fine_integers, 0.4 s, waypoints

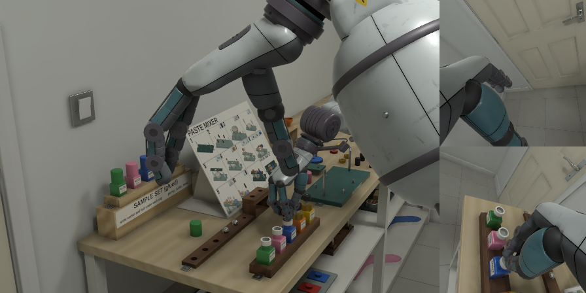R 558 -348 106, 1 0 -100, 86 51 1, 0, tips 21 51 152, 33 64 154, 9 63 153. L 698 398 518, 0 0 -100, -100 0 0, 119, tips 21 14 152, 30 -130 154, 6 -130 154. Base. Camera 681 991 733, 4 -95 -31, -100 -3 -3
55818,-34816,10642,15517,27247,42,0,2135,5072,15231,3322,6393,15448,860,6288,15286,69770,39773,51765,22209,-22194,18,11900,2147,1367,15189,2992,-12963,15359,582,-13013,15448,0,0,0

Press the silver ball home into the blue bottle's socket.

57048,-35693,13011,16596,26659,12,0,2231,5688,15143,3270,6066,15330,884,6318,15336,69868,39762,51754,22207,-22191,8,11900,2147,1367,15189,2992,-12963,15359,582,-13013,15448,6,-2,-1
